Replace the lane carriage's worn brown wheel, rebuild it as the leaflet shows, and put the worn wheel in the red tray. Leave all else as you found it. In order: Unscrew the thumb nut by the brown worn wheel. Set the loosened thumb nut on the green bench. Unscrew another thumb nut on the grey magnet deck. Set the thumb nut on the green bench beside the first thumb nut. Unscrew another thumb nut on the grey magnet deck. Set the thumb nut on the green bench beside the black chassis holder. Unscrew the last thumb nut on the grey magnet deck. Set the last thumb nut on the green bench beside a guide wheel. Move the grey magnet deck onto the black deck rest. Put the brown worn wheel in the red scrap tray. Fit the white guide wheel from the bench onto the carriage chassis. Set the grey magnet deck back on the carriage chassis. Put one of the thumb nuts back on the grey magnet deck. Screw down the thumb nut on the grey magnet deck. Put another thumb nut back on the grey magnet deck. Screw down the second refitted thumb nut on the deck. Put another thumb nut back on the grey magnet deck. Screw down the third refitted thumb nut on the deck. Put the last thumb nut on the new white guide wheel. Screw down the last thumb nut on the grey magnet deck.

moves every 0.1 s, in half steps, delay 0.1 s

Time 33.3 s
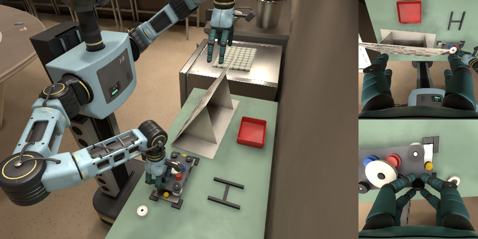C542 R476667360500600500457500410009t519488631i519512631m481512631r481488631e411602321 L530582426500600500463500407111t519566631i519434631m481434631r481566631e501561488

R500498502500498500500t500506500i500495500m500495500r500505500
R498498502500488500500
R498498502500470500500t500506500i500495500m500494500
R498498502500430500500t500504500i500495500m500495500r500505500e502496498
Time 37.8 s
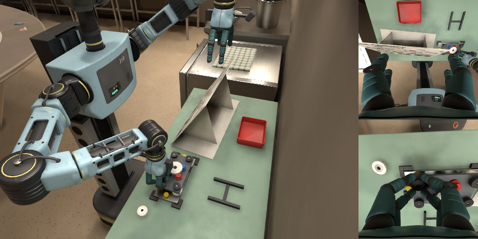C542 R476667360500600500558500581009t519488631i519513631m481512631r481488631e411601321 L530582426500600500463500407111t519566631i519434631m481434631r481566631e501562488

R500498502500668500500
R500498502500668500500
R500498502500668498500e502502498
R498500502500668498500
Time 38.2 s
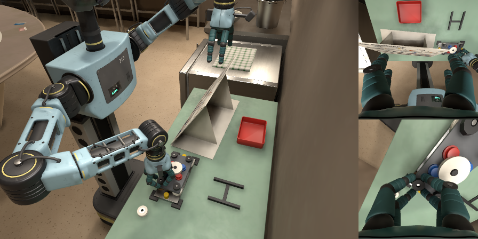C542 R476667360500600500600500506009t519488631i519513631m481512631r481488631e411601321 L530582426500600500463500407111t519566631i519434631m481434631r481566631e501562488

R498500502500668498500
R498500502500668500500e502498500 Le498500498
R498498502500668500500
R500498502500668500500
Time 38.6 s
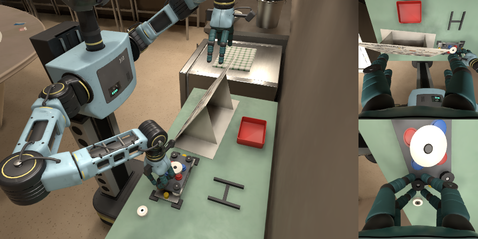C542 R476667360500600500568500426009t519488631i519513631m481512631r481488631e411601321 L530582426500600500463500407111t519566631i519434631m481434631r481566631e501561488

R500498504500666498500
R498498502500666498500e504502500
R498498502500658500500
R498498502500618500500
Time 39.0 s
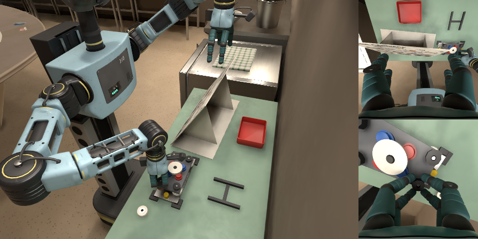C542 R476667360500600500487500401009t519488631i519513631m481512631r481488631e411602321 L530582426500600500463500407111t519566631i519434631m481434631r481566631e501561488

R498498502500572500500
hold
hold
hold
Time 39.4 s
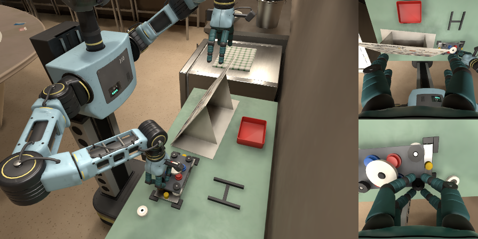C542 R476667360500600500457500410009t519488631i519513631m481512631r481488631e411602321 L530582426500600500463500407111t519566631i519434631m481434631r481566631e501561488

hold
R500500502500488500500t500504500i500496500m500495500r500506499
R500500502500470500500
R500500502500428500500t500504500r500505500
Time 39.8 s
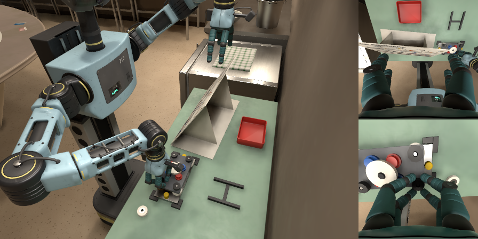C542 R476667360500600500461500408004t519490631i519510631m481510631r481491631e411602321 L530582426500600500463500407111t519566631i519434631m481434631r481566631e501561488

R498498502500388500500t500504500i500496500m500495500r500504500e504496498
R498498502500356500500t500504500i500496500m500496500
R498498502500340500500t500504500i500496500r500501500
R500500502500334500500t500501499i500497498m500496498r500505497
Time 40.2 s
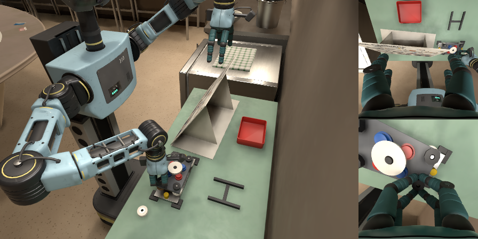C542 R476667360500600500525500403000t519494631i519508631m481506631r481492632e411601321 L530582426500600500463500407111t519566631i519434631m481434631r481566631e501561488

R500500502500332500500t500506497i500489495m500489495r500513494e504494500 Le500502496
R500500502500330500500t500510494i500483490m500483490r500519489
R500498502500330500500t500511494i500482490m500482489r500520489
R498498502500330500500m500482490r500520490
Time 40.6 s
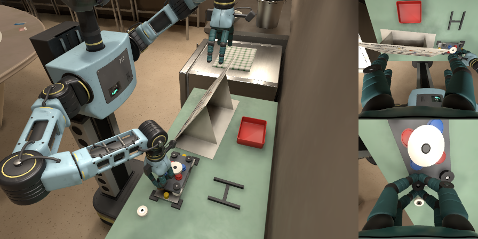C542 R476667360500600500591500459000t519495630i519506630m481505630r481494631e411601321 L530582426500600500463500407111t519566631i519434631m481434631r481566631e501561488

R498498502500332500500
R498498502500332500500e502498498
R498498502500332500500r500520489
R498498502500330500500
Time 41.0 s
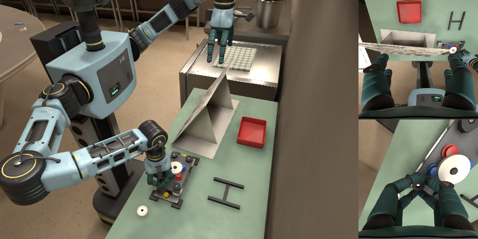C542 R476667360500600500589500545000t519496630i519506630m481505630r481494631e411601321 L530582426500600500463500407111t519566631i519434631m481434631r481566631e501561488

R498498502500330500500e504494500 Le498500498
R500498502498330500500
R500498502498330500500
R498498502498330500500
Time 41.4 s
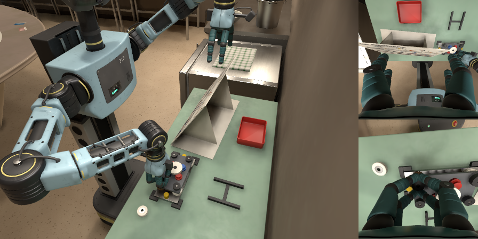C542 R476667360500600500521500598000t519496630i519506630m481505630r481494631e411601321 L530582426500600500463500407111t519566631i519434631m481434631r481566631e501561488

R498498502500332500500
R498498502500332500500e502496500 Le500504498
R498498502500332500500
R498498502498330500500
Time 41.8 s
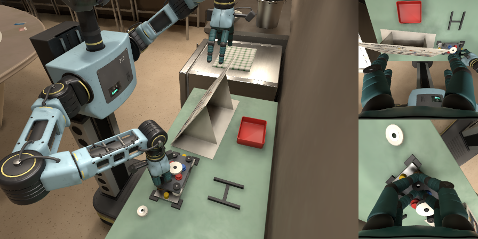C542 R476667360500600500437500578000t519496630i519506630m481505630r481494631e411600321 L531582426500600500463500407111t519566631i519434631m481434631r481566631e501561488

R498498502498338500500
R500498502498380500500
R500498502500428500500
hold
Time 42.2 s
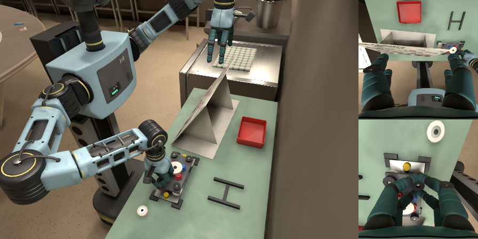C542 R476667360500600500402500518000t519496630i519506630m481505630r481494631e411601321 L530582426500600500463500407111t519566631i519434631m481434631r481566631e501561488

hold
hold
hold
hold
R498500502500516500500i500483491
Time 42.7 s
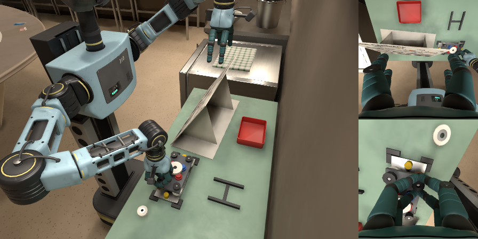C542 R476667360500600500401500513000t519496629i519506630m481505630r481494631e411601321 L530582426500600500463500407111t519566631i519434631m481434631r481566631e501561488

R498498502500538500500t500506497i500488494m500488494r500514493e502494502
R498498502500578500500t500498500i500498498m500499498r500503497
R498498502500616500500t500493502i500505501m500506501r500495500
R500498502500644500500i500506501m500506500r500494500
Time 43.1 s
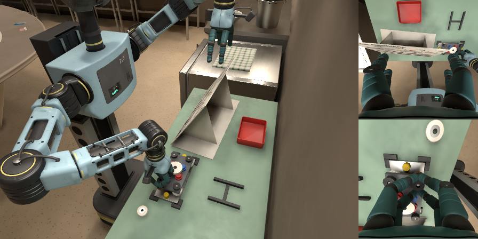C542 R476667360500600500410500544000t519493630i519507630m481507631r481493630e411600321 L531582426500600500463500407111t519566631i519434631m481434631r481566631e501561488

R500500502500660500500e506498502
R500500502500664500500i500504501m500503500r500496501
R498500502500666500500
R498498502500668500500i500501500
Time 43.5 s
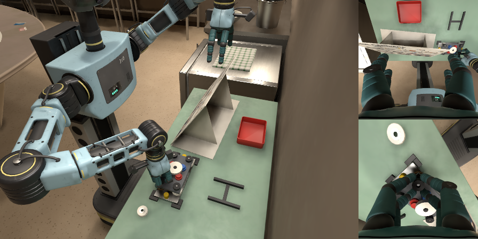C542 R476667360500600500473500596007t519489631i519512631m481512631r481488631e411600321 L530582426500600500463500407111t519566631i519434631m481434631r481566631e501561488

R498498502500668500500
R498498502500668500500e504502502
R498500502500668500500
R500498502500668500500
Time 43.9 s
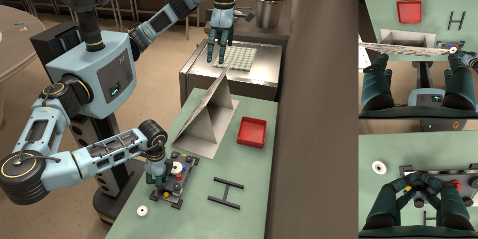C542 R476667360500600500558500582008t519489632i519512631m481512631r481488631e411601321 L530582426500600500463500407111t519566631i519434631m481434631r481566631e501561488

R500498502500668500500e504500500
R500498502500666498500 Le502506494
R498500502500666498500e500498498
R498500502500668498500
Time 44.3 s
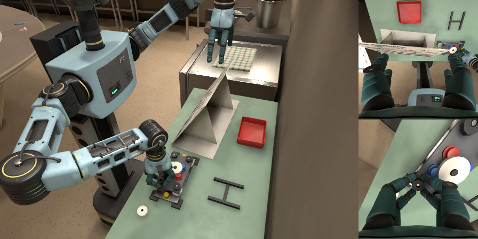C542 R476667360500600500600500507008t519489632i519512631m481512631r481488631e411601321 L530582426500600500463500407111t519566631i519434631m481434631r481566631e501561488

R498498502500668498500
R498498502500668500500
R498498502500660500500e504500500
R500498502500618500500
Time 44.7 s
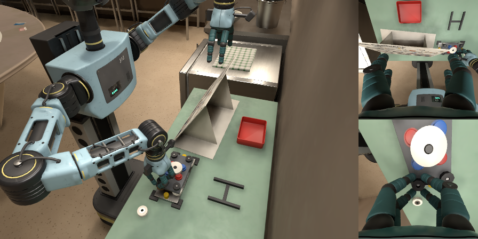C542 R476667360500600500569500427008t519489632i519512631m481512631r481488631e411602321 L530582426500600500463500407111t519566631i519434631m481434631r481566631e501561488

R500498502500570498500
hold
hold
hold
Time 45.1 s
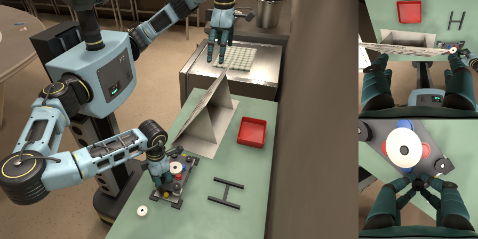C542 R476667360500600500544500410008t519489632i519512631m481512631r481488631e411601321 L530582426500600500463500407111t519566631i519434631m481434631r481566631e501561488

hold
R498500502500488500500t500506500i500495500m500495500r500506500
R498500502500470500500
R498500502500430500500t500506499
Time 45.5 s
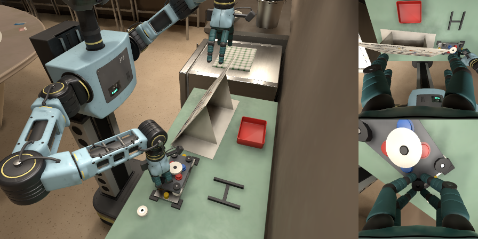C542 R476667360500600500548500412001t519492632i519510631m481509631r481491631e411601321 L531582426500600500463500407111t519566631i519434631m481434631r481566631e501561488

R498498502500388500500i500495500m500495500r500505499
R498498502500356502500i500499500m500499500r500502499e506496500 Le498502498
R500498502500340502500t499506497i500492496m500493496r500510495
R500498502500334500500t499510495i500485492m500486492r500516492
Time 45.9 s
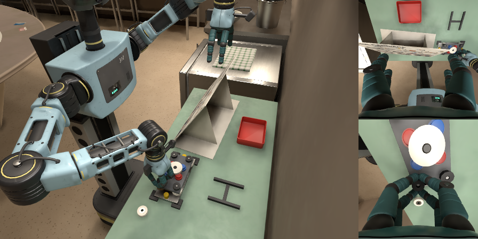C542 R476667360500600500591500459000t519495631i519508631m481507631r481493631e411601321 L530582426500600500463500407111t519566631i519434631m481434631r481566631e501561488

R500498502500332500500t499513493i500481489m500482490r500520489
R498498502500332500500t500512494i500482490e504496500 Le498502498
R500498502498330500500
R500498502500330500500
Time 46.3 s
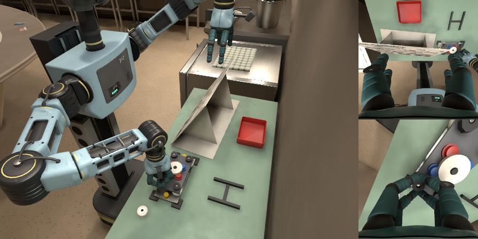C542 R476667360500600500589500545000t519496630i519507630m481505630r481494631e411601321 L530582426500600500463500407111t519566631i519434631m481434631r481566631e501561488

R500498502500330500500
R498498502500332500500e504498500
R498498502500332500500
R498498504498332500500
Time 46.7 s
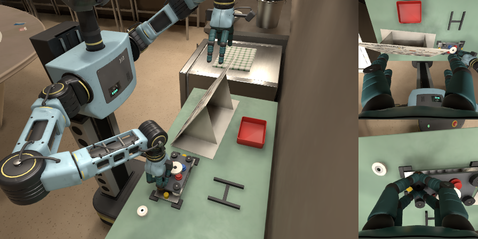C542 R476667360500600500521500598000t519496630i519507630m481505630r481494631e411601321 L530582426500600500463500407111t519566631i519434631m481434631r481566631e501561488

R498498504498330500500
R498498504498330500500e504494500 Le498502498
R498498502500330500500
R498498502500330500500
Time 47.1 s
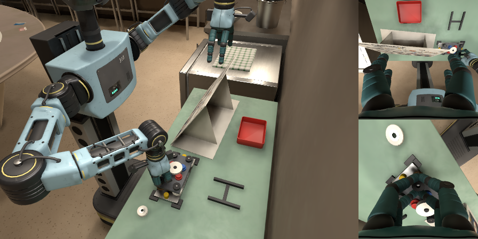C542 R476667360500600500437500577000t519496630i519507630m481505630r481494631e411600321 L531582426500600500463500407111t519566631i519434631m481434631r481566631e501561488

R498498502500340500500
R498498502500380500500
hold
hold
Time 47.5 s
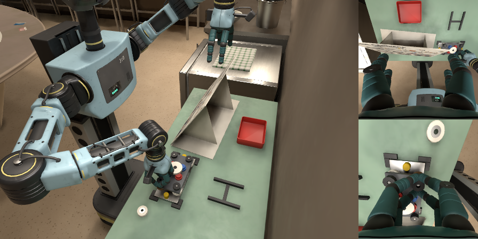C542 R476667360500600500402500518000t519496630i519507630m481505630r481494631e411601321 L531582426500600500463500407111t519566631i519434631m481434631r481566631e501561488

hold
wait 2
Ri500483491m500485492r500518490
R498494502500504500500t500504497i500491494m500493495r500510494
R498482502500526500500t500490500i500506499m500508500r500494499
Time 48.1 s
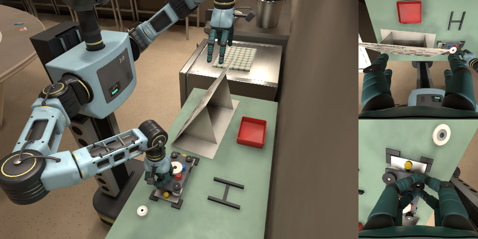C542 R476667360500600500401500514000t519496630i519507630m481505630r481494631e411601321 L531582426500600500463500407111t519566631i519434631m481434631r481566631e501561488

R498468502500554500500t500481501i500516501m500518501r500483500
R500466502500588500500t500481502i500517502m500518502r500482501e502486502
R500476502500616500500t500487501m500514501e502490500
R500488502500636500500i500507500e506492502
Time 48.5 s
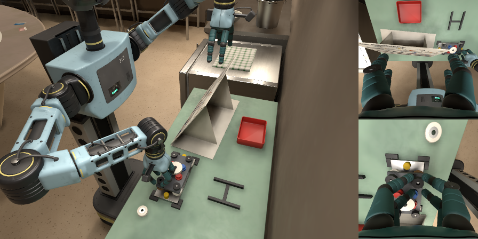C542 R476663360500600500409500542025t519479631i519520631m481520631r481480631e411599321 L530582426500600500463500407111t519566631i519434631m481434631r481566631e501561488

R498494502500648500500m500503500e504494502
R498496502500654500500
R498498502500656500500
R498498502500656500500
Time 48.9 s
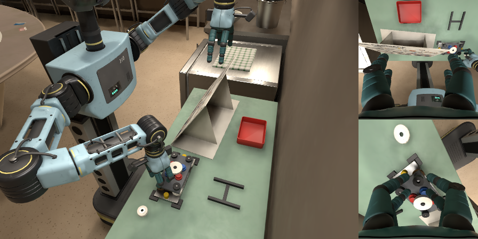C542 R476662360500600500464500593033t519475631i519525631m481524631r481476631e410599321 L531582426500600500463500407111t519566631i519434631m481434631r481566631e501561488

R500498502500656500500
R500498502500656500500
R500498502500656500500e502496500
R498498502500656500500
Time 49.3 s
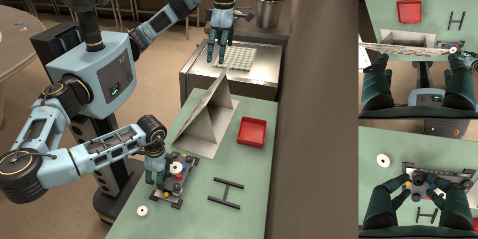C542 R476662360500600500544500590033t519475631i519525631m481524631r481476631e411599321 L530582426500600500463500407111t519566631i519434631m481434631r481566631e501561488

R498498502500656500500
R498500504500656500500
R498500504500656500500
R500500502500656500500e502496500
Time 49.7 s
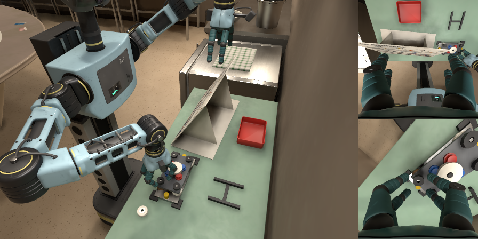C542 R476662360500600500596500528033t519475631i519525631m481524631r481476631e411599321 L530582426500600500463500407111t519566631i519434631m481434631r481566631e501561488

R500498502500656498500
R500498502500656498500
R496498502500654500500
R490498502496646504500
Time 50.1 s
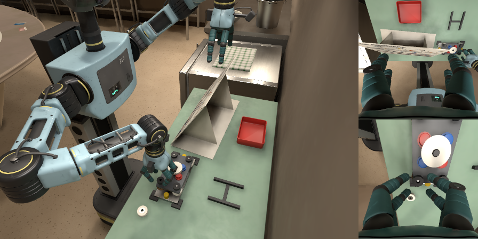C542 R476662360500600500586500448033t519475631i519525631m481524631r481476631e411599321 L530582426500600500463500407111t519566631i519434631m481434631r481566631e501561488

R482496501494636508500
R478496503494628514500e512496502
R476498505493622516500e508494500
R480506505495602514500
